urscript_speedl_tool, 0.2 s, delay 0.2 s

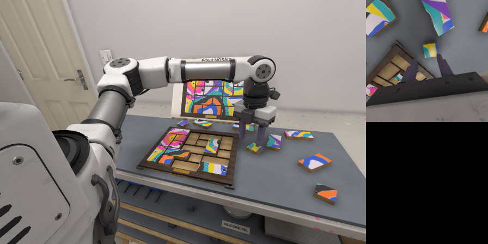R 192 330 460, -2 100 -2, 66 0 -75, 48. Base. Camera 389, -4 47 88, 100 9 0

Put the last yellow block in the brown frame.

speedl(in_tool([0.006, 0.004, 0.003, -0.01, -0.01, 0.03]), a=5)
rq_move(143)
set_base([0.000, 0.000, 0.00])
